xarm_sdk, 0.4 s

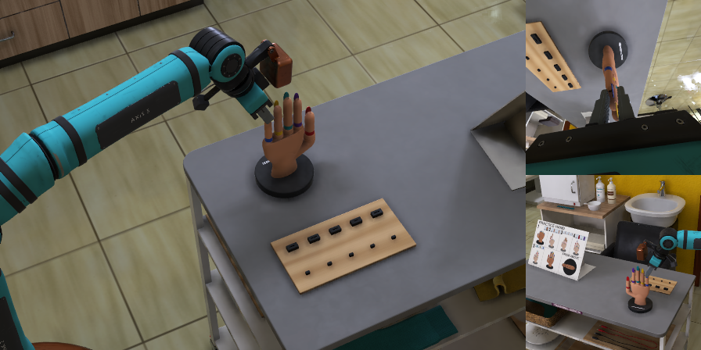R 622 353 215, 39 17 -91, -40 92 0, 15. Camera 501 -905 1480, 6 65 -75, 99 -13 -4
arm.set_servo_cartesian([622.4, 353.1, 215.4, -180.0, 25.0, -156.3])
arm.set_gripper_position(119)

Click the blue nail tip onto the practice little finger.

arm.set_servo_cartesian([606.9, 369.5, 273.1, -180.0, 24.9, -156.3])
arm.set_gripper_position(491)
